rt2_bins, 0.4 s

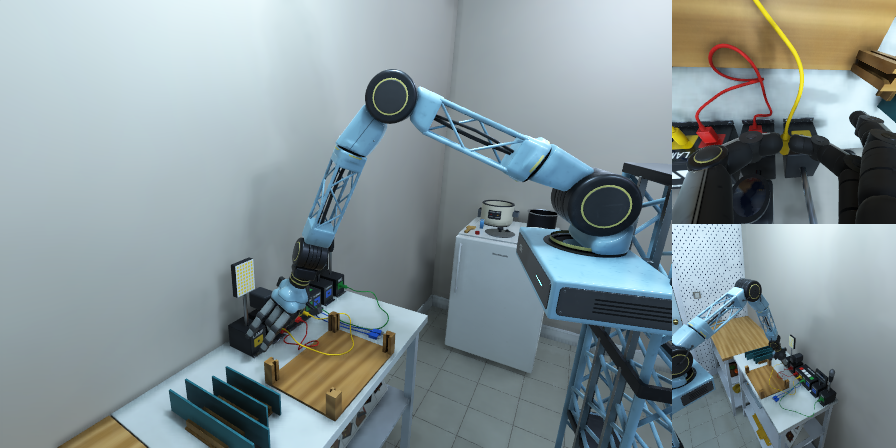R 825 20 84, 38 -2 -93, 30 95 11, 6, tips 0 -14 158, 30 94 176, 0 15 160, -30 95 177. Camera 382 921 710, 27 -92 -28, -96 -29 1

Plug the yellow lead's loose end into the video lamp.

0 129 128 127 128 127 129 255 128 122 132 128 123 130 128 135 136 128 123 130
